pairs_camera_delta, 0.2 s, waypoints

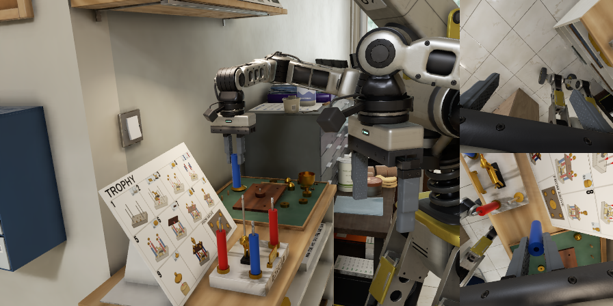R 14 16 1102, 6 97 25, -89 -6 45, 21. L 210 73 579, 7 97 25, -18 -24 96, 110. Base. Camera 535, -6 -97 -25

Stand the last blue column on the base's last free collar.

R: position x=+7 y=-5 z=-47 rotation rx=-0.1 ry=-0.1 rz=+0.0 grip=-8 | L: position x=+0 y=+0 z=+0 | base forward=+0 left=+0 turn_left=+0.0
